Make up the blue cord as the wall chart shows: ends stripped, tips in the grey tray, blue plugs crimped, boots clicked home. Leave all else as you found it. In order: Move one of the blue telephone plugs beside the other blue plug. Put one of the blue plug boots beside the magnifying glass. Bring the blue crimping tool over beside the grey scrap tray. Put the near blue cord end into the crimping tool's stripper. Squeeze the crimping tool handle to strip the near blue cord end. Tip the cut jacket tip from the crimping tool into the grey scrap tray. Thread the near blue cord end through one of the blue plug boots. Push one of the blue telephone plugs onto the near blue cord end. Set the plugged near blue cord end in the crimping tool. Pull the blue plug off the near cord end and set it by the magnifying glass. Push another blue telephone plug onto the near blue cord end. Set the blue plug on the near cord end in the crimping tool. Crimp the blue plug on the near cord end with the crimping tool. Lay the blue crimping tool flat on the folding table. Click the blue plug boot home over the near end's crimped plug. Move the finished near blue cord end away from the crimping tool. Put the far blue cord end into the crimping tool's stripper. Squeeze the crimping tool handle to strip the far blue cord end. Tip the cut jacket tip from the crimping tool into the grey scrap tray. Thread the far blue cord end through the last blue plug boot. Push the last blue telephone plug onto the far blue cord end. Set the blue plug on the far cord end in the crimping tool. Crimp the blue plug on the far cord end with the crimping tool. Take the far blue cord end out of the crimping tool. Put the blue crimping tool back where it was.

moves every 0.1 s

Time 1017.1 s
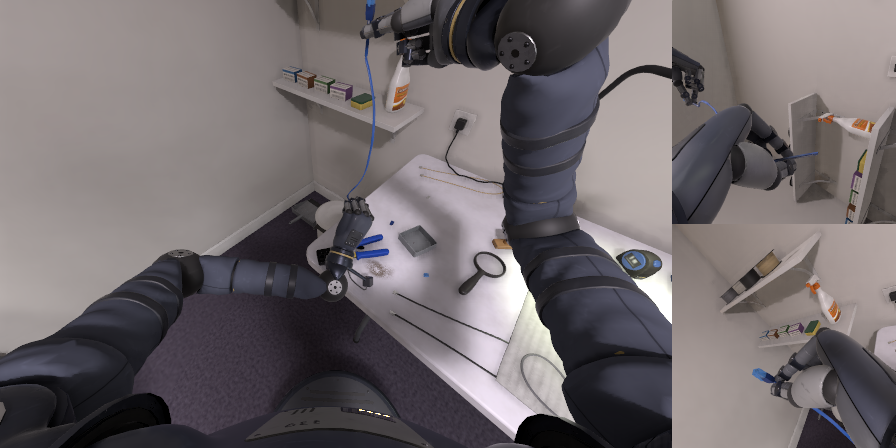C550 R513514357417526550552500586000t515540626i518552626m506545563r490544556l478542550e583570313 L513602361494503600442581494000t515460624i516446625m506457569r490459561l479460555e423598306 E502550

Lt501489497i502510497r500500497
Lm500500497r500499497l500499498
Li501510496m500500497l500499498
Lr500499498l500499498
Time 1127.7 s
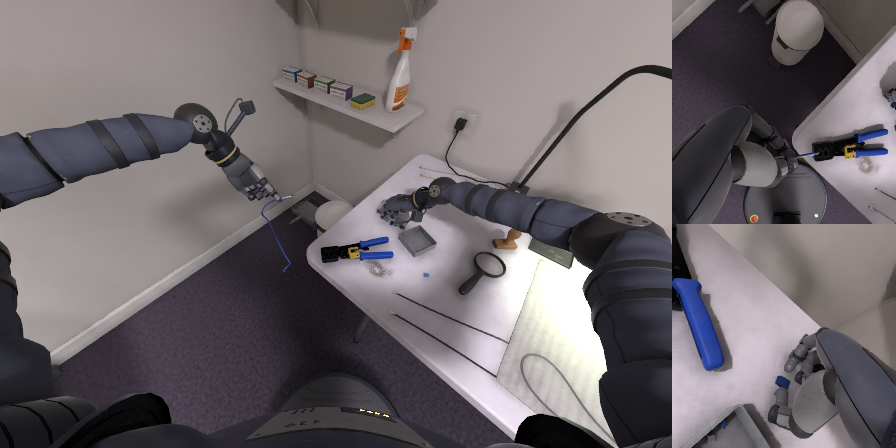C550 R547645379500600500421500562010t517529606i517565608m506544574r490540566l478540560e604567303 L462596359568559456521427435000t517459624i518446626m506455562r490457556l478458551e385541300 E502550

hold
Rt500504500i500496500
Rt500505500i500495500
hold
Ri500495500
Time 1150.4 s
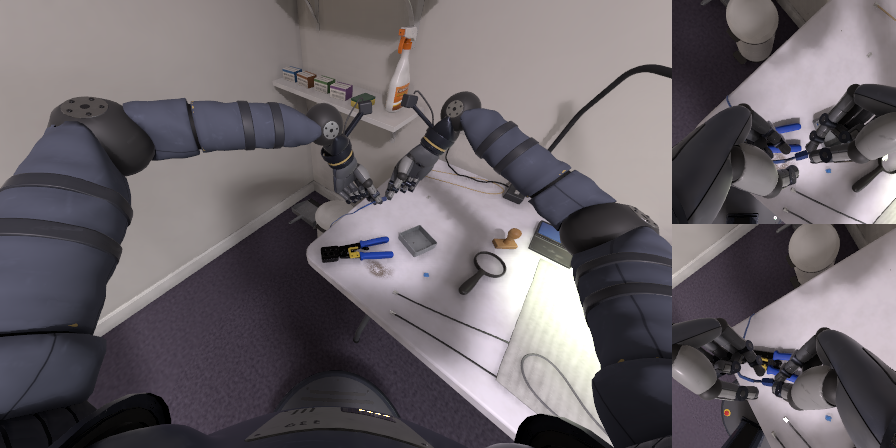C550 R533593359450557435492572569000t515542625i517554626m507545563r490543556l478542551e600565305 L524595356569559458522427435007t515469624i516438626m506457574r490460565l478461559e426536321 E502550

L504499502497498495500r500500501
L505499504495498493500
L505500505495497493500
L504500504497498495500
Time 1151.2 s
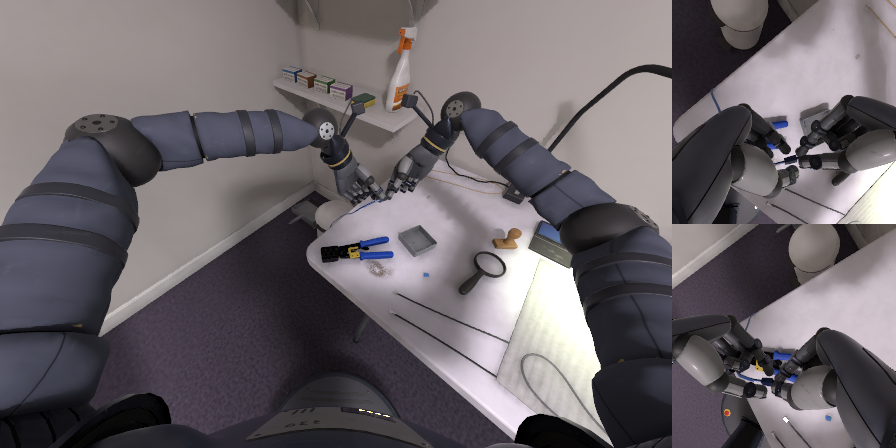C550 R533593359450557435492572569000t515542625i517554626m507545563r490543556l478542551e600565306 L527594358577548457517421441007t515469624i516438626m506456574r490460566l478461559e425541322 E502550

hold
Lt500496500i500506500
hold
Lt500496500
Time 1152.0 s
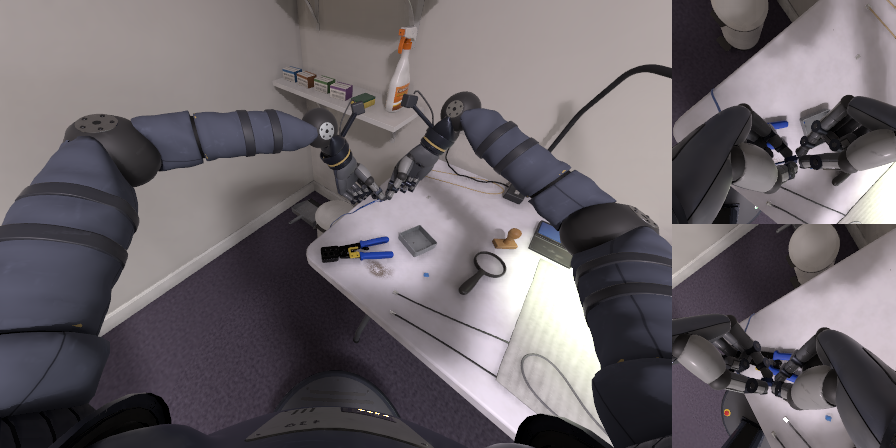C550 R533593359450557435492572569000t515542625i517554626m507545563r490543556l478542551e600565305 L527594358577548457517421441000t515464624i516444625m506456574r490460566l478461559e425541322 E502550

Lt500496499m500500498r500500498l501499498
Li501505499m500500497r500500497
Lm500500497r500500497l501500497
Lm500500497l500500498
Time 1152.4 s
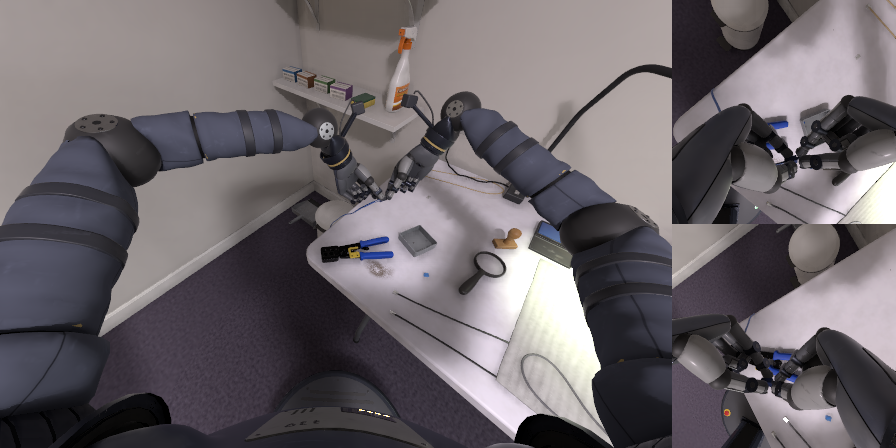C550 R533593359450557435492572569000t515541625i517554625m507545563r490543556l478542551e600565305 L527594358577548457517421441000t515463624i516445626m507456570r490460562l479461556e425541322 E502550

Lr500499498
Ll500499499
L498499499
L495499498
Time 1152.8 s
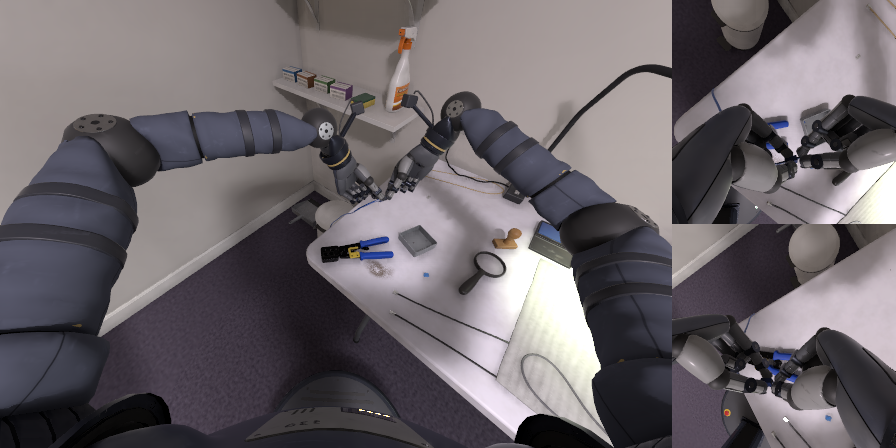C550 R533593359450557435492572569000t515541625i517554625m507545563r490543556l478542551e600565305 L526594357577548457517421441000t515463624i516445626m507456569r490459561l479460555e425541322 E502550

L493500498500500499500
L492501497501500497500
L491501497502500493500
L491501497504500488500
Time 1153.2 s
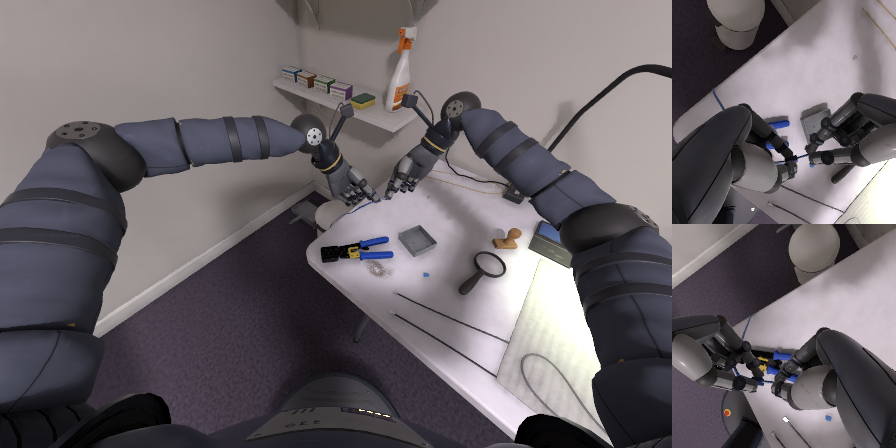C550 R533593359450557435492572569000t515541625i517554625m507545563r490543556l478542551e600565306 L523594356580543458511421440000t515463624i516445626m507456569r490459561l479460555e419542320 E502550

L494501498503501490500
L497501499
L500500500500500499500
hold
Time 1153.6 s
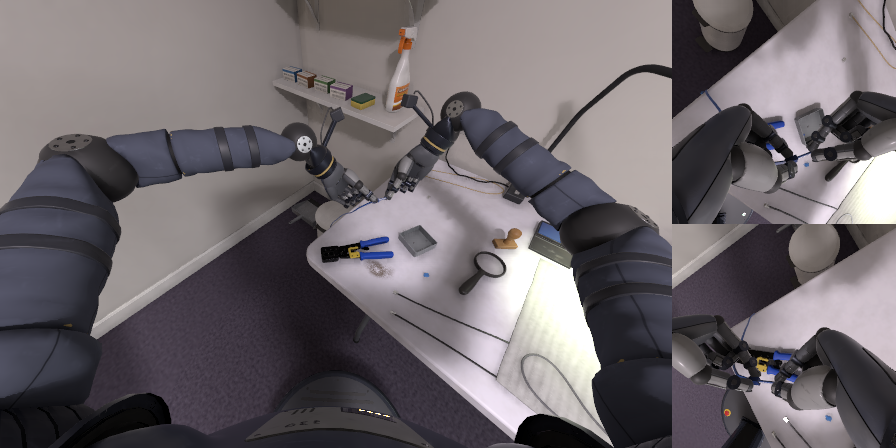C550 R533593359450557435492572569000t515541625i517554625m507545563r490543556l478542551e600565305 L522594356583538459505422438000t515463624i516445626m507456569r490459561l479460555e414546319 E502550

hold
L495502498502500494500
R500500500 L493504498504500488500
L495503498503500491500
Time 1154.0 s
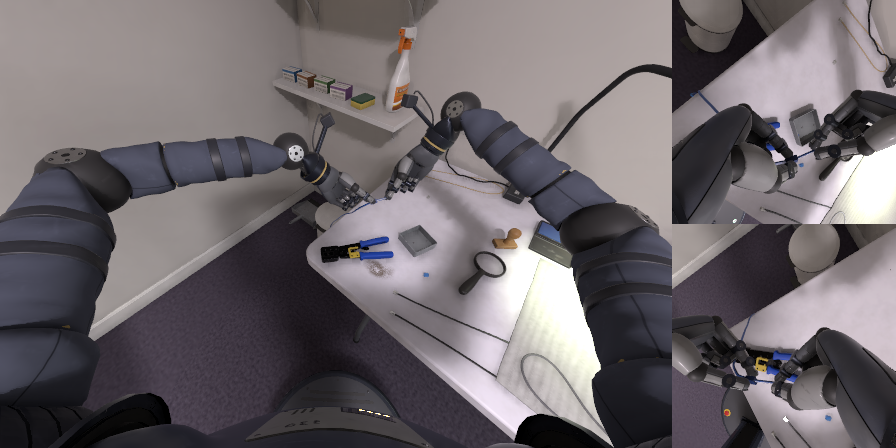C550 R534593359450557435492572569000t515541625i517554625m507545563r490543556l478542551e600565306 L521595356586531460497424435000t515463624i516445626m507456569r490459561l479460555e410550317 E502550

hold
hold
hold
hold
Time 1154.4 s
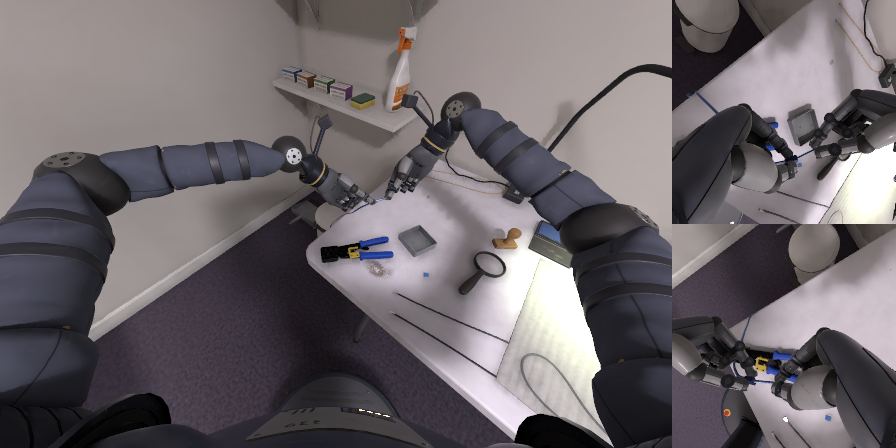C550 R533594359450557435492572569000t515541625i517554625m507545563r490543556l478542551e600565306 L520595355586530460497424435000t515463624i516445626m507456569r490459561l479460555e409551317 E502550

hold
L497501499501500498500
L494502498501500497500
L493502498
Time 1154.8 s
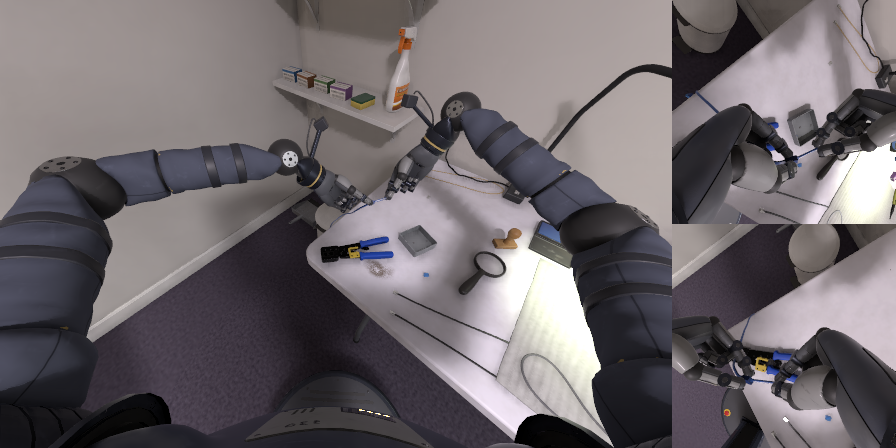C550 R534594359450557435492572569000t515541625i517554625m507545563r490543556l478542551e600565305 L519596355587528460495425434000t515463624i516445626m507456569r490459561l479460555e407553316 E502550

L494502498500501499500
hold
Rt501513495
L500500500
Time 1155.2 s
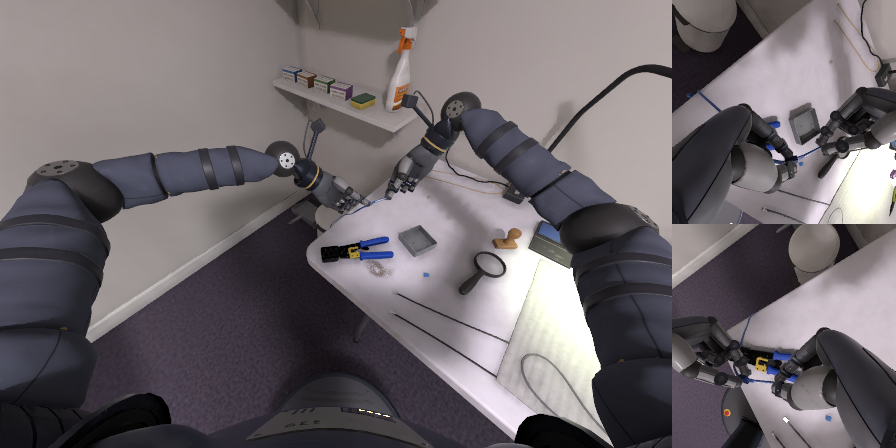C550 R534594359450557435492572569000t515542625i517554626m507545563r490543556l478542551e600565305 L518596355587528459494425434000t515463624i516445626m507456569r490459561l479460555e406554315 E502550

hold
Lt500498499i500503499m500500499
Lt500499500i500501500m500500499
Lt500501500i500499500m500500501
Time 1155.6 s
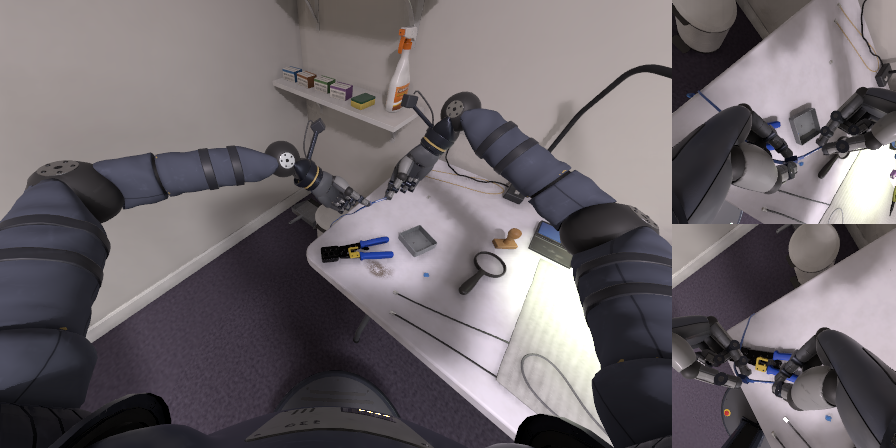C550 R534593359450557435492572569000t515542624i517554626m507545563r490543556l478542551e600565305 L518596355587528459494425435000t515464624i516445626m507456568r490459561l479460555e406554315 E502550

Lt500502500i500498500m500500501
Lt500503500i500497500
Lt500504500i499495500
Lt500504500i499493500m500500502r500500502l500500502
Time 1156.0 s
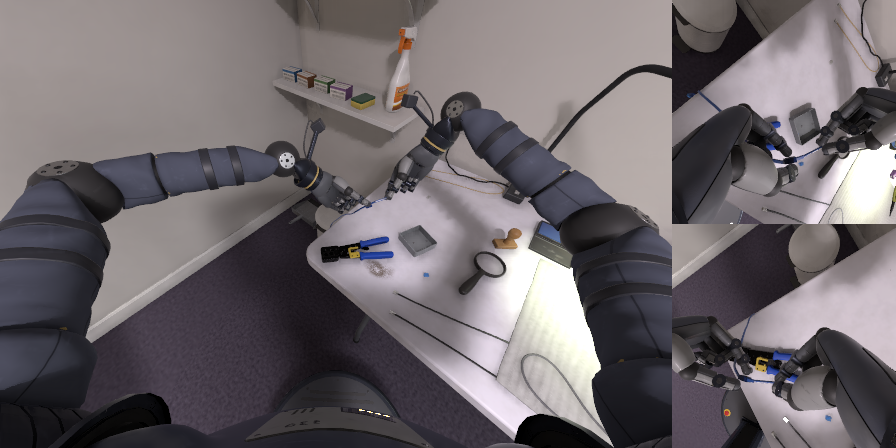C550 R534593359450557435492572569000t515542624i517554626m507545563r490543556l478542551e600565305 L518596355587528459494425435004t515468624i516441626m507456569r490459561l479460555e406554315 E502550

Lr500501503l500501503
Lt500502500m500501503r500501503
Lm500500502r500500502l500501502
Lm500500502r500500502
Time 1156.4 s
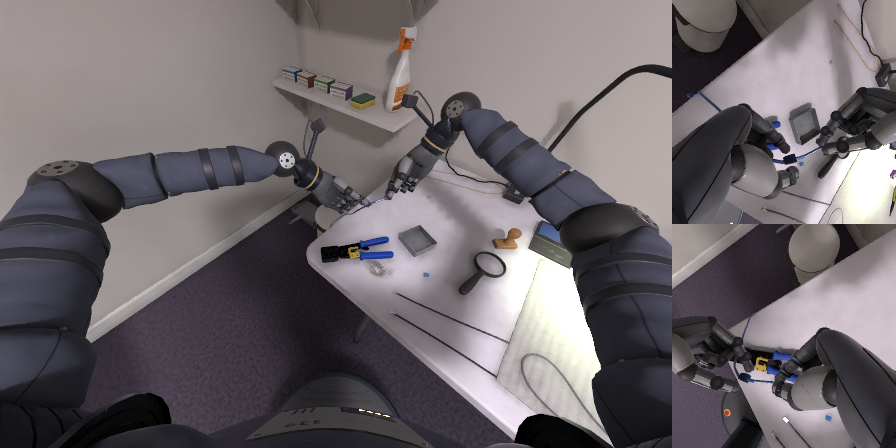C550 R534593359450557435492572569000t515542624i517554626m507545563r490543556l478542551e600565305 L518596355587528459494425435009t515470624i515436626m507457573r490460565l478461559e406554315 E502550

hold
Ll501500501
hold
hold
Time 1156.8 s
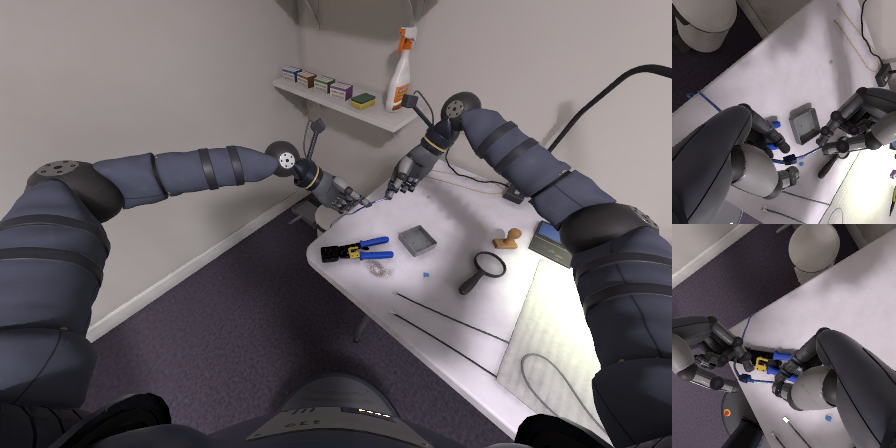C550 R534593359450557435492572569000t515542624i517554626m507545563r490543556l478542551e600565305 L518596355587528459494425435009t515470624i515436626m507457574r490460566l479461560e406554315 E502550

hold
hold
hold
L504497501502499505500t500499500i500503499
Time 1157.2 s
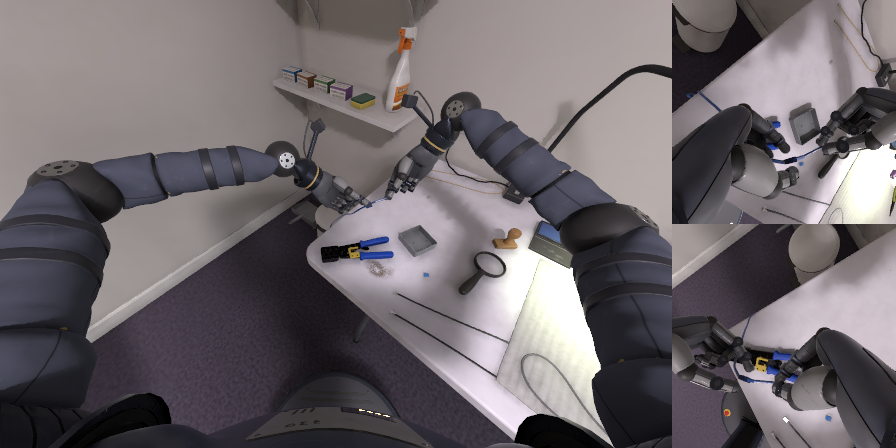C550 R534593359450557435492572569000t515542624i517554626m507545563r490543556l478542551e600565305 L518596355587529460494425434009t515470624i515436626m507457574r490460566l479461560e406554315 E502550

L508495502504499510500t501496500i501505499m500500498r500500498l500500498e515472507
L511494502504499512500t500499500i500502500m500500501r499500500l500500499e520468508
L511495502504499513500t500497499i500503499m500500499r500500499l500500499e521473507
L511495502505499513500t500499500i500501500m499500501r500500501l500500501
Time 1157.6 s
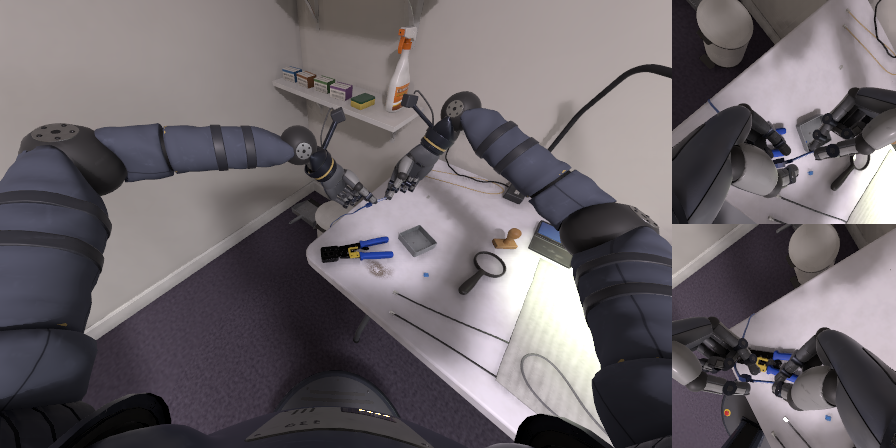C550 R533594359450557435492572569000t515542624i517554626m507545563r490543556l478542551e600565306 L522595356581547463509429430003t515467624i516441625m507457573r490460565l479461558e413542318 E502550

L510497502505499512500t500497499i500502499m500500498r500500499l500500499
L511498502504498512500i500501500m500500497r500500498l500499498
L511498502504498512500t500502501i500498501m500500501r500500501l500500501
L507498501503499508500
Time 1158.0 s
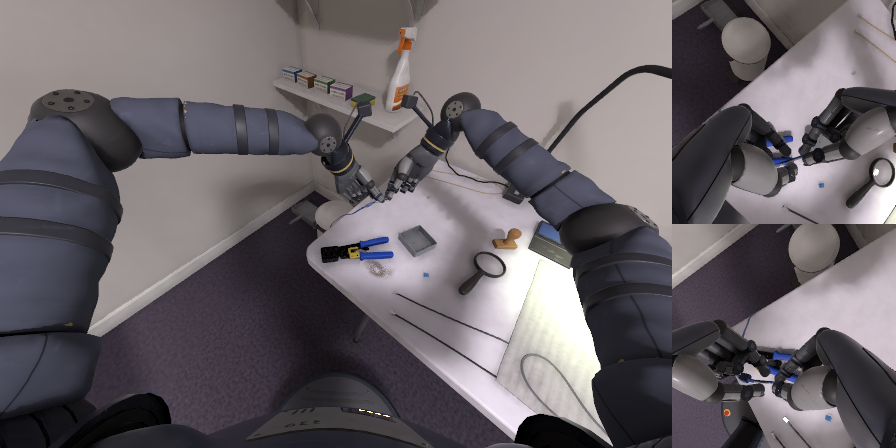C550 R533594359450557435492572569000t515542624i517554626m507545563r490543556l478542551e600565305 L526594357572562468522437426003t515467624i516440625m506457573r490460565l478461558e424533320 E502550

Lt500502501
hold
Rt503512496 L499500500
hold
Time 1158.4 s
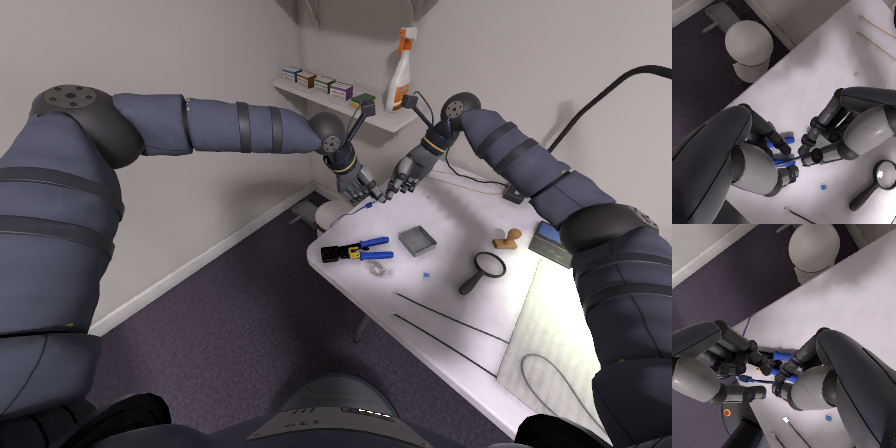C550 R534594359450557435492572569000t515542624i517554626m507545563r490543556l478542551e601565305 L526594357571563469523437425005t515468624i516439626m506457574r490460566l478461560e426532320 E502550

hold
hold
hold
hold
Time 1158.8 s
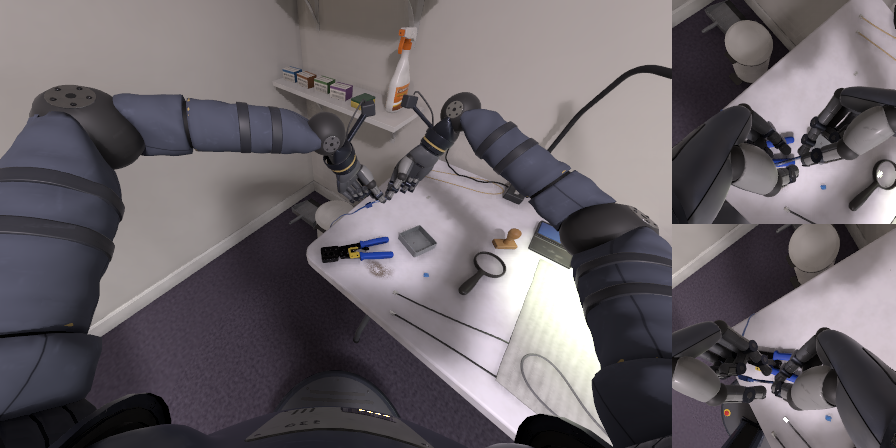C550 R534594359450557435492572569000t515542625i517554626m507545563r490543556l478542551e600565305 L526594357571563469523437425005t515468624i516439626m506457574r490460566l478461560e426532320 E502550

hold
hold
hold
hold
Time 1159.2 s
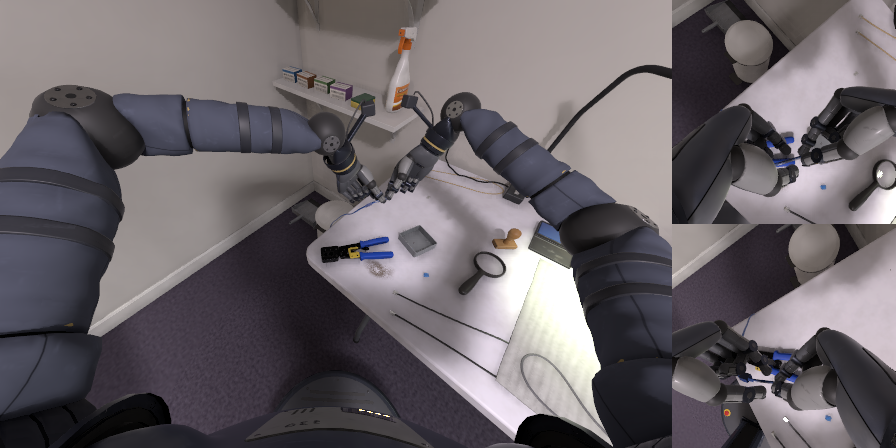C550 R534594359450557435492572569000t515542625i517554626m507545563r490543556l478542551e600565305 L526594357571563469523437425005t515468624i516439626m506457574r490460566l478461560e426532320 E502550

hold
hold
hold
hold
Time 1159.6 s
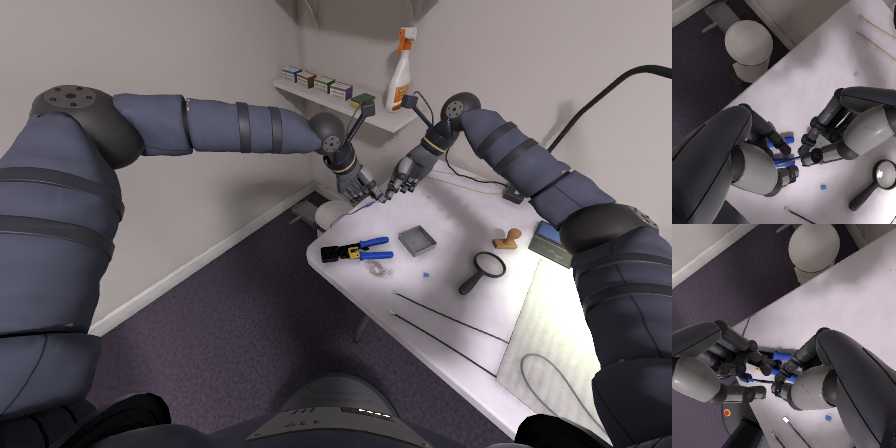C550 R534594359450557435492572569000t515542625i517554626m507545563r490543556l478542551e600565305 L526594357571563469523437425005t515468624i516439626m506457574r490460566l478461560e425532320 E502550

hold
hold
hold
hold
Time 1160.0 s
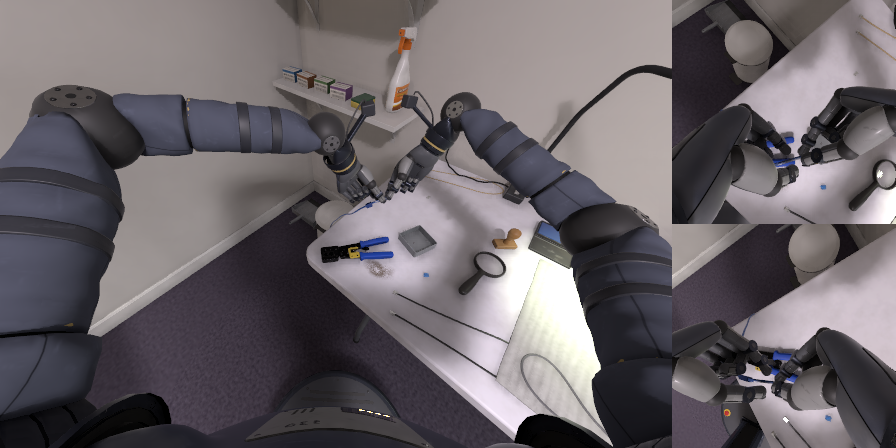C550 R534594359450557435492572569000t515542625i517554626m507545563r490543556l478542551e600565305 L526594357571563469523437425005t515468624i516439626m506457574r490460566l478461560e426532320 E502550

hold
hold
hold
hold
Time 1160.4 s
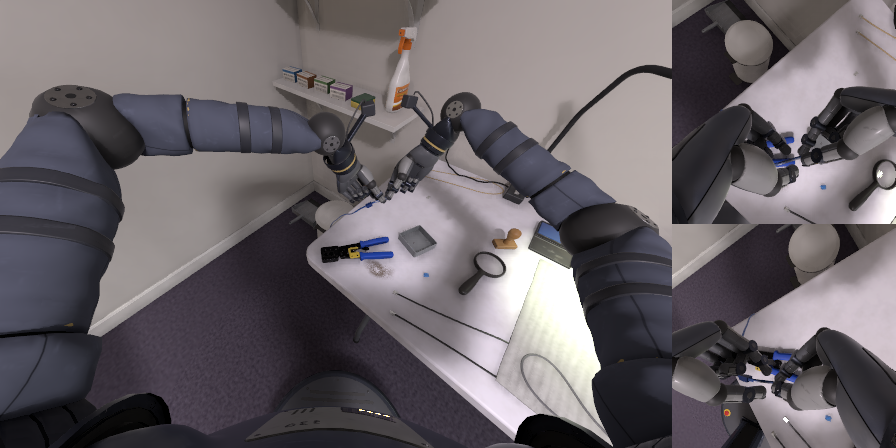C550 R534594359450557435492572569000t515542625i517554626m507545563r490543556l478542551e600565305 L526594357571563469523437425005t515468624i516439626m506457574r490460566l478461560e426532320 E502550

hold
hold
hold
Lt500499500i499501500
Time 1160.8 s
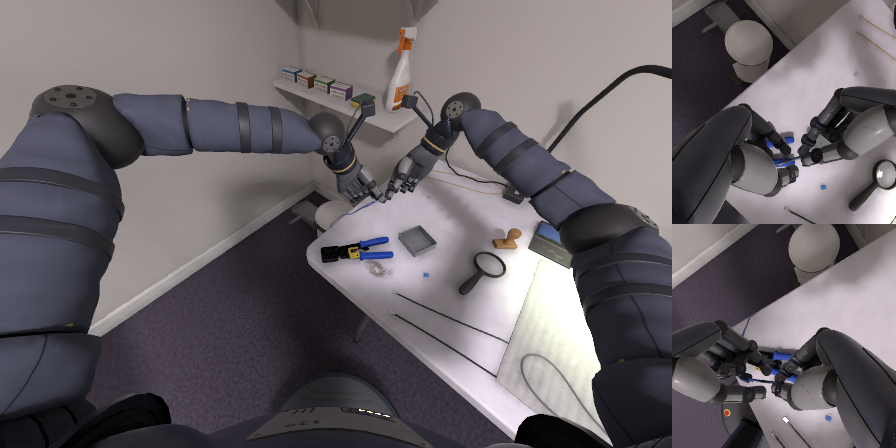C550 R534594359450557435492572569000t515542625i517554626m507545563r490543556l478542551e600565305 L526594357571563469523437425005t515468624i516439626m506457574r490460566l478461560e426532320 E502550

L501500499t500496499i500503499
Lt501495499i501505499m500500498r500500498l501500498
Lt500498500i500502500m500500501r500500499l501500500
L500499499t500498499i500502499m500500499r500500498l501500499
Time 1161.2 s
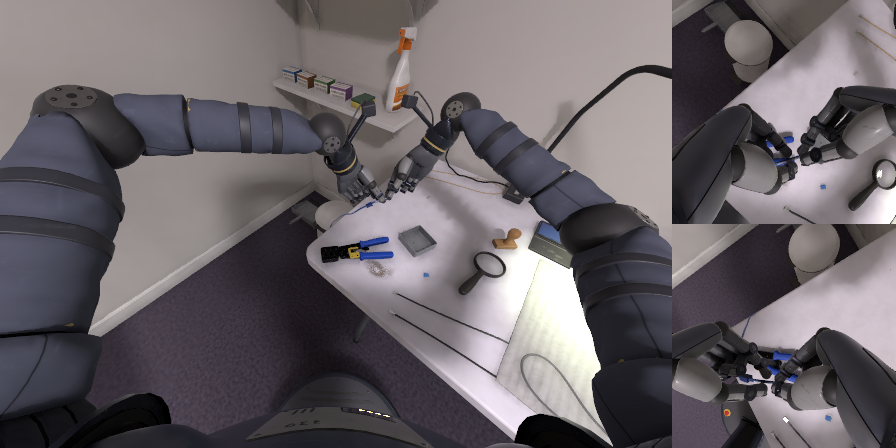C550 R534594359450557435492572569000t515542625i517554626m507545563r490543556l478542551e600565305 L527595357571563469523437426000t515464624i516443625m506457574r490460565l479461559e426532320 E502550

Lt500501501i500499501m500500501r500500501l500500501
Lt500498500i500502500m500500499r500500501l500499500
Lm500500498r500499498l500499499
Lt500501500i500499500m500500501r500500501l500500501
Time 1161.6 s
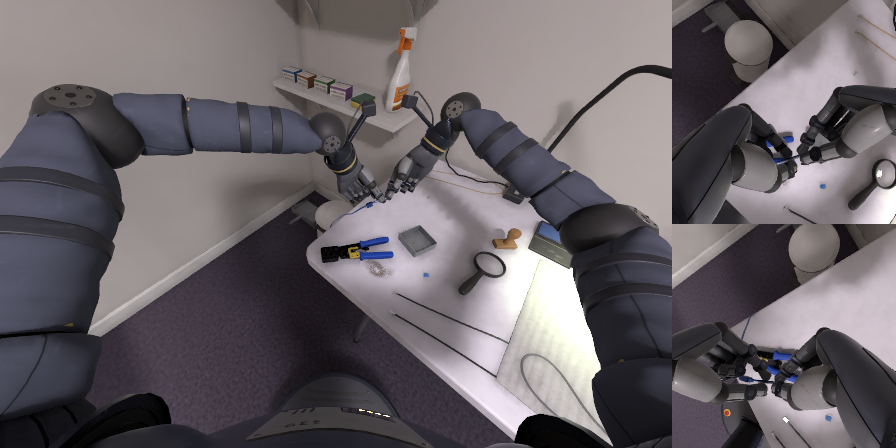C550 R534594359450557435492572569000t515542625i517554626m507545563r490543556l478542551e600565305 L527594357571563469523437425000t515462624i516444625m506457572r490459564l479460558e426532320 E502550

hold
Lt500497501i500503501
Lt500496500
Lt500495500i501507499
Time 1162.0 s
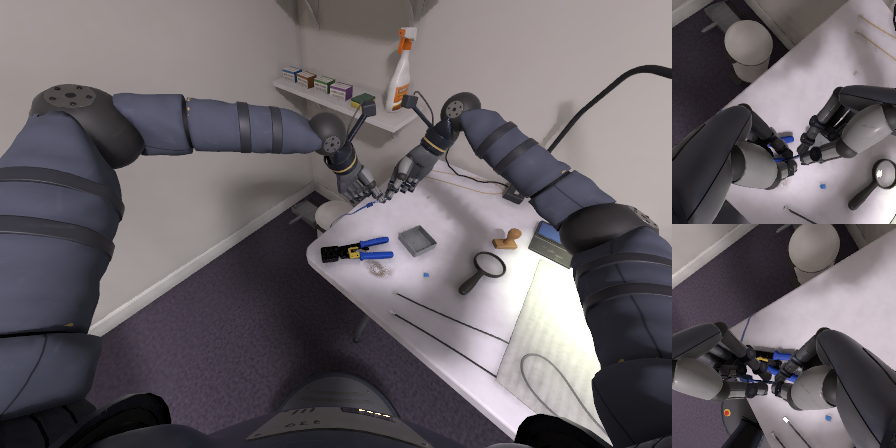C550 R534594359450557435492572569000t515542625i517554626m507545563r490543556l478542551e600565305 L527594357571563469523437425000t515461625i516445626m506457574r490460566l478461560e426532320 E502550

Lt500497499i501506498
Lt500495499i501507498m500500498r500500498l500500498
Lt500495498m500500497r500500497
Lm500500497r500500497l501500497
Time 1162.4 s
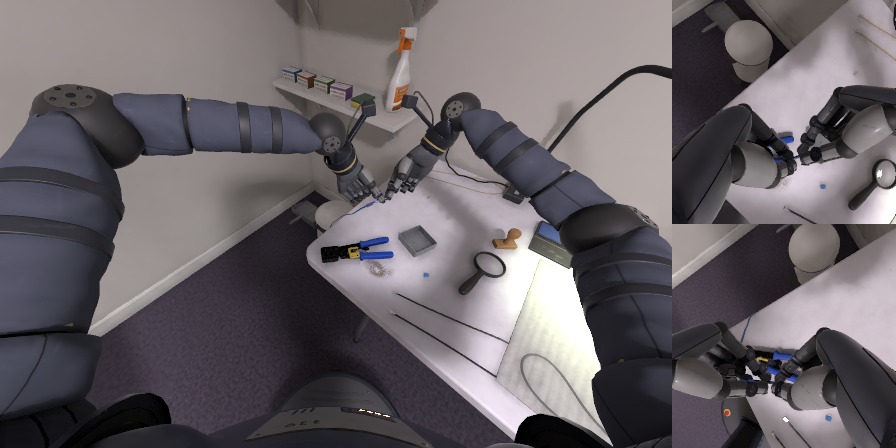C550 R534594359450557435492572569000t515541625i517554625m507545563r490543556l478542551e600565305 L527594357571563469523437426000t515460624i516447626m506457572r490460564l478461558e426532320 E502550

Rt501512496 Lm500500497r500500497
Lm500500497r500499498l501499498
hold
hold
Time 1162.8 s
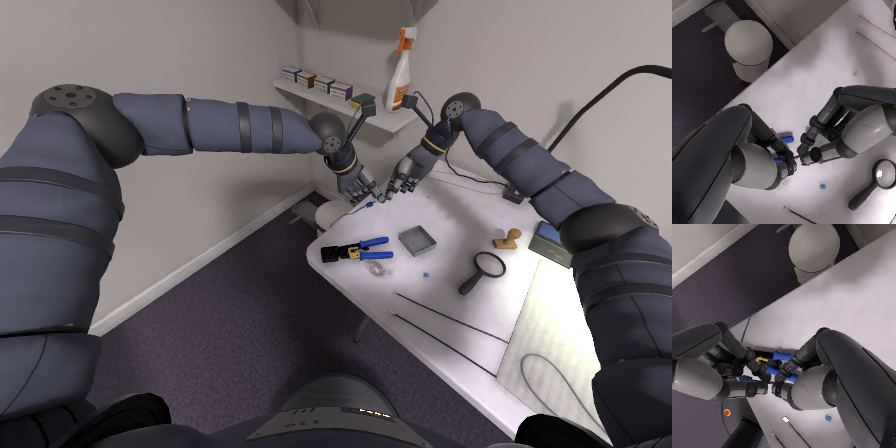C550 R534594359450557435492572569000t515541625i517554625m507545563r490543556l478542551e600565305 L527594357571563469523437426000t515460624i516447626m506457569r490459562l479460556e426532320 E502550

hold
Lt501492498i502509497m500499499r500499498l500500499
Lt501489496i502512495m500500497r500500497l500500498
Lm500500497r500500497l500500498
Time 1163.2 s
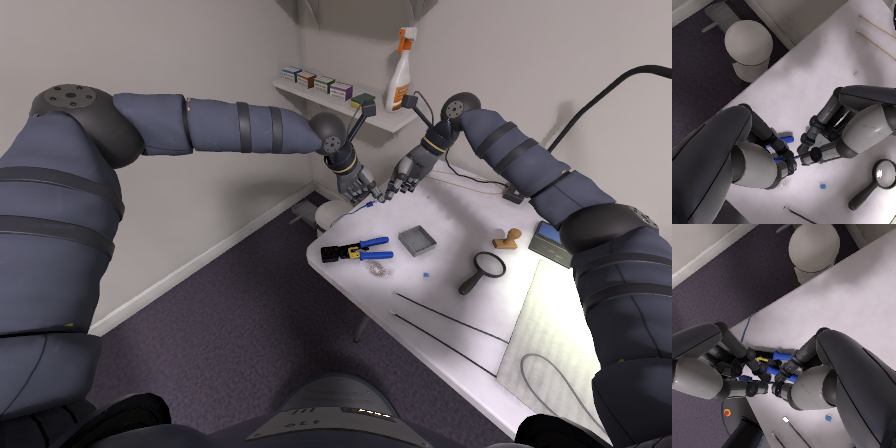C550 R534594359450557435492572569000t515541625i517554625m507545563r490543556l478542551e600565305 L527594357571563469523437426000t515460624i516447626m506456567r490459560l479460554e426532320 E502550

Lt501489496i502512496m500500497r500499497l500499498
Lm500499498l500499498
Lm500499498r499499498l500499498
hold
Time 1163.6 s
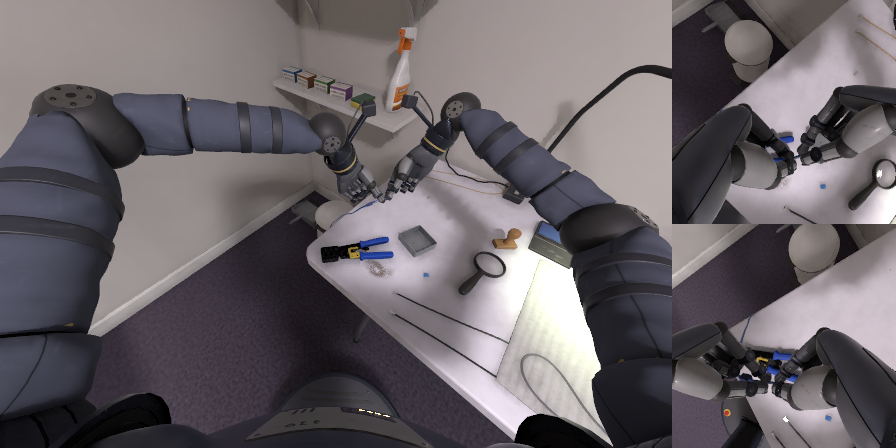C550 R534594359450557435492572569000t515541625i517554625m507545563r490543556l478542551e600565305 L527594357571563469523437426000t516460624i517447626m506455564r490458557l478458552e426532320 E502550

hold
hold
Rt501507498i501494498
Rt500501500i500499500
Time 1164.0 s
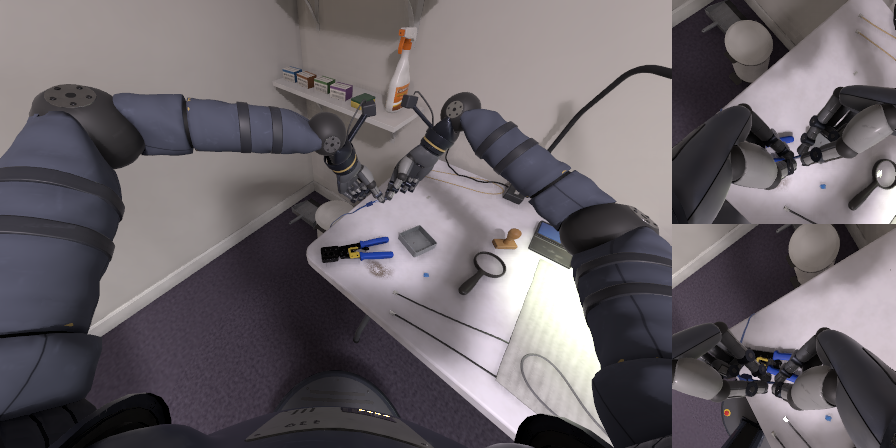C550 R534594359450557435492572569000t515541625i517554626m507545563r490543556l478542551e600565305 L527594357571563469523437426000t516460624i517447626m506455563r490458556l478458551e426532320 E502550

Rt500499500i500501500
Rt500498500i500503500
Rt500497500i499504500
Rt500492499i499507500m500500502r500499502l500499501
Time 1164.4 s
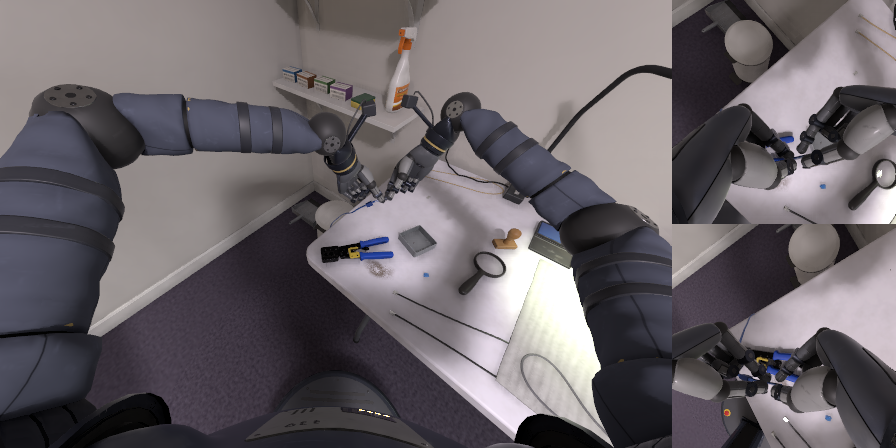C550 R534594359450557435492572569000t514537625i516557626m507545563r490543556l478542551e600565305 L527594357571563469523437426000t515460624i517448626m506455563r490458556l478458551e426532320 E502550

Rt501490499i499507500m500498504l500498503
Rt500493499m500497505r500498506l501497504
Rt500498500m500498505r500499504l501499505
Rm500501506
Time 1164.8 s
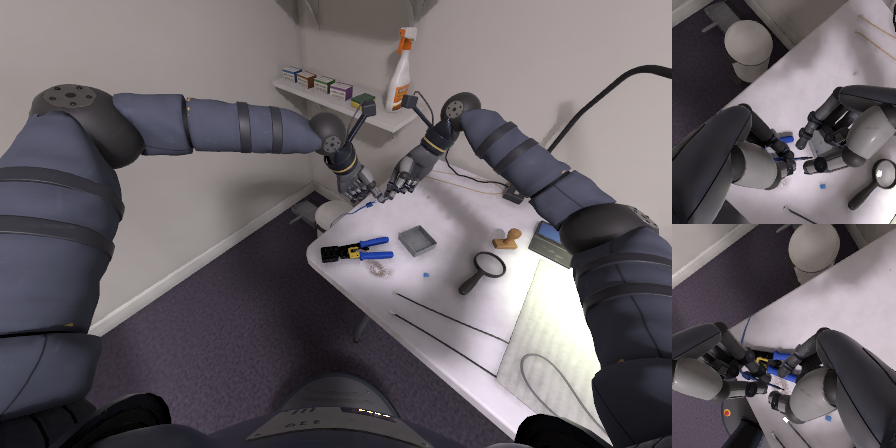C550 R534594359450557435492572569008t515529624i516563626m507542569r490541562l479539557e600565305 L527594357571563469522437425000t515460624i517448626m506455563r490458556l478458551e426532320 E502550

Rr500500502l500500503
Rm500501504
Rr500500502l500500502 Lt503489497m500500499r500499499
Rr500500502
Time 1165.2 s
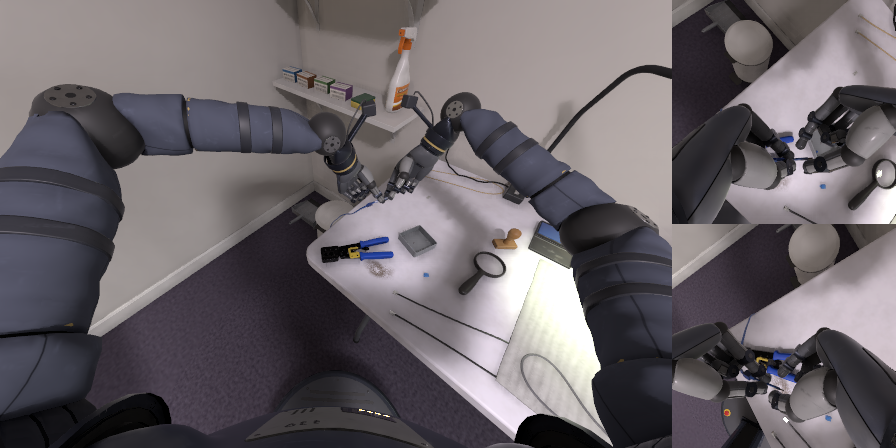C550 R534594359450557435492572569008t515530624i516564626m507543574r490540564l478539559e600565305 L527594357571563469523437425000t514460624i517448626m506455563r490457556l478458551e426532320 E502550

Rr500500502
hold
R503500501
R508499503
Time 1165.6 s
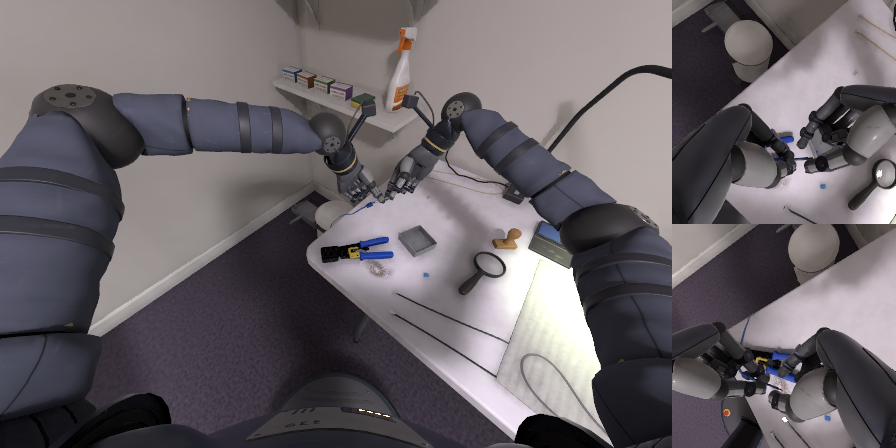C550 R534594359450557435492572569008t515530624i516564626m507543574r490540566l478539560e600565305 L527594357571563469523437425000t515460625i517448626m506455562r490457556l478458551e426532320 E502550

R515498505 Lt504489496i501511496
R520498507
R524497509
R526497510
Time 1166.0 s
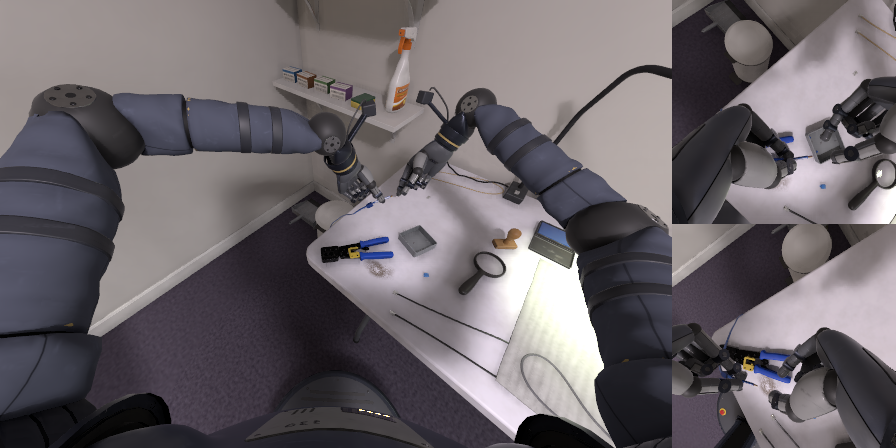C550 R544593363450557435492572569008t515530624i516564626m507543574r490540566l478539560e602564305 L527594357571563469523437425000t515460624i516448626m506455562r490457556l478458551e426532320 E502550

R520498507
R509499503
hold
hold
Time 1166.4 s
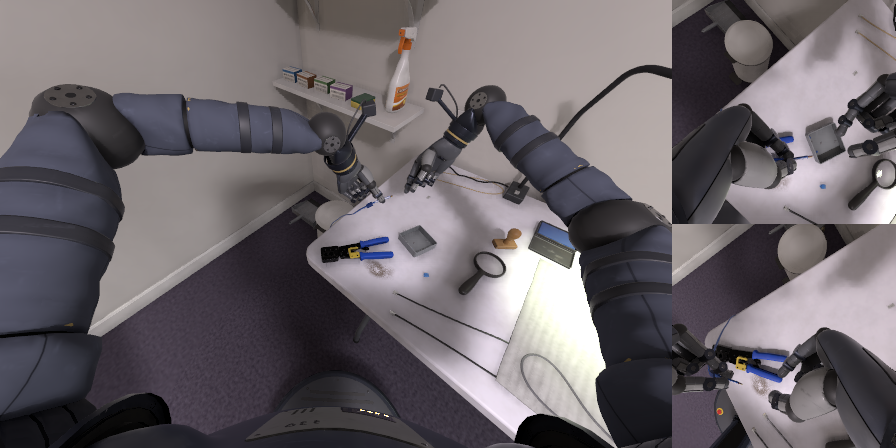C550 R548592364450557435492572569008t515530624i516564626m507543574r490540566l478539560e602563305 L527594357571563469523437425000t515460624i516448626m506455562r490457556l478458551e426532320 E502550

hold
hold
hold
R499500500
